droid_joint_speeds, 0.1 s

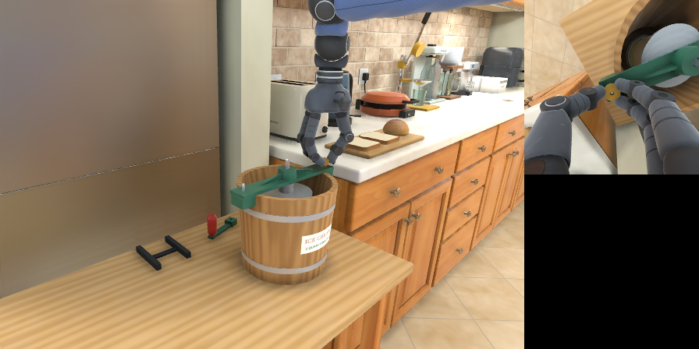R joints 9 122 -19 94 -80 30 51, 474 -852 243, 0 1 -100, 80 61 0, 13, tips 0 -21 176, 15 14 178, -15 16 177. Torso joints 492. Base. Camera 290 38 513, 34 -88 -34, -93 -37 2

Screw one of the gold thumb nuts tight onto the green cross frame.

[-0.06, 0.12, -0.09, 0.05, 0.18, 0.07, 1.80, 1.00, 0.000, 0.000, 0.000, 0.000, 0.000, 0.000, 0.000, 0.000, 0.000, 0.001, 0.000, 0.000, 0.00]
